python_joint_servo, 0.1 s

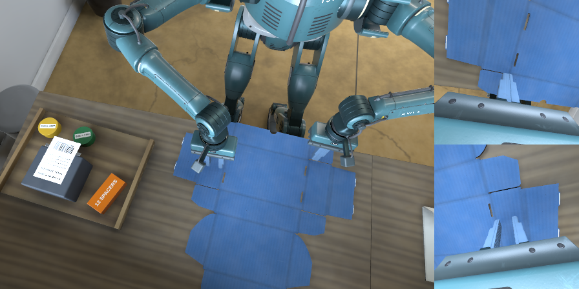R joints 98 37 -101 97 -90 76 -119, 509 -141 30, 15 6 -99, 0 -100 -6, 25. L joints 100 44 -102 117 86 -75 72, 432 137 35, 17 -8 -98, -3 -100 8, 0. Torso joints 243. Base. Camera 758 -103 828, -35 -5 -93, -19 98 2
right.servo_j([1.702, 0.643, -1.755, 1.690, -1.579, 1.324, -2.083])
right.gripper.move(0.025)
left.servo_j([1.753, 0.765, -1.777, 2.033, 1.509, -1.312, 1.258])
left.gripper.move(0.000)
torso.move(0.243)
base.move(0.000, 0.000, 0.000)

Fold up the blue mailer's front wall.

right.servo_j([1.703, 0.578, -1.758, 1.659, -1.583, 1.338, -2.037])
right.gripper.move(0.035)
left.servo_j([1.776, 0.702, -1.808, 2.162, 1.414, -1.313, 1.453])
